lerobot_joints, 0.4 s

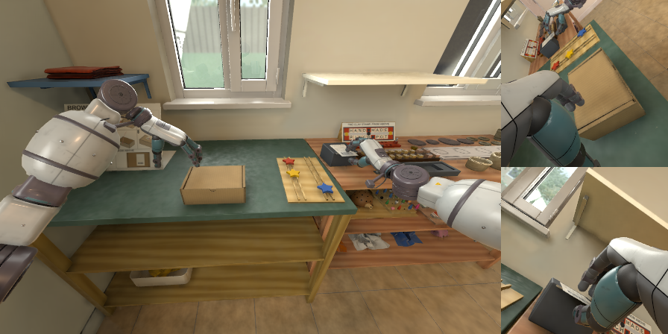R joints 87 72 -62 98 -36 -23 114, 911 -480 84, 82 4 -58, 58 4 82, 25, tips 21 35 153, 30 80 155, 6 81 154. L joints 96 37 -30 89 83 -97 -50, 819 229 121, 15 5 -99, -10 99 3, 116, tips 22 10 153, 30 -126 154, 6 -126 154. Torso joints 274. Base. Head -3 33. Camera 269 -5 444, 84 -4 -54, -5 -100 0
{"right_j1.pos": 87.4, "right_j2.pos": 71.9, "right_j3.pos": -61.5, "right_j4.pos": 97.7, "right_j5.pos": -35.6, "right_j6.pos": -22.6, "right_j7.pos": 113.6, "right_grip.pos": 21, "right_thumb_x.pos": 21.3, "right_thumb_y.pos": 35.0, "right_thumb_z.pos": 153.0, "right_index_x.pos": 29.7, "right_index_y.pos": 80.3, "right_index_z.pos": 154.7, "right_middle_x.pos": 6.0, "right_middle_y.pos": 81.1, "right_middle_z.pos": 154.1, "left_j1.pos": 95.8, "left_j2.pos": 37.1, "left_j3.pos": -30.4, "left_j4.pos": 88.6, "left_j5.pos": 83.3, "left_j6.pos": -96.7, "left_j7.pos": -50.1, "left_grip.pos": 97, "left_thumb_x.pos": 21.7, "left_thumb_y.pos": 10.1, "left_thumb_z.pos": 152.8, "left_index_x.pos": 29.7, "left_index_y.pos": -125.7, "left_index_z.pos": 154.4, "left_middle_x.pos": 6.1, "left_middle_y.pos": -126.4, "left_middle_z.pos": 154.4, "t1.pos": 274.4, "forward.pos": 0.0, "left.pos": 0.0, "turn_left.pos": 0.0, "pan.pos": -3.1, "tilt.pos": 32.5}

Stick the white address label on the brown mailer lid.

{"right_j1.pos": 89.2, "right_j2.pos": 69.7, "right_j3.pos": -61.4, "right_j4.pos": 95.0, "right_j5.pos": -34.3, "right_j6.pos": -21.2, "right_j7.pos": 111.5, "right_grip.pos": 21, "right_thumb_x.pos": 21.2, "right_thumb_y.pos": 34.9, "right_thumb_z.pos": 153.0, "right_index_x.pos": 29.7, "right_index_y.pos": 80.4, "right_index_z.pos": 154.7, "right_middle_x.pos": 6.0, "right_middle_y.pos": 81.1, "right_middle_z.pos": 154.0, "left_j1.pos": 95.7, "left_j2.pos": 37.2, "left_j3.pos": -30.4, "left_j4.pos": 88.6, "left_j5.pos": 83.3, "left_j6.pos": -96.7, "left_j7.pos": -50.1, "left_grip.pos": 97, "left_thumb_x.pos": 21.2, "left_thumb_y.pos": 9.7, "left_thumb_z.pos": 152.4, "left_index_x.pos": 29.6, "left_index_y.pos": -125.6, "left_index_z.pos": 154.4, "left_middle_x.pos": 6.1, "left_middle_y.pos": -126.7, "left_middle_z.pos": 154.4, "t1.pos": 274.5, "forward.pos": 0.0, "left.pos": 0.0, "turn_left.pos": 0.0, "pan.pos": -3.0, "tilt.pos": 32.7}
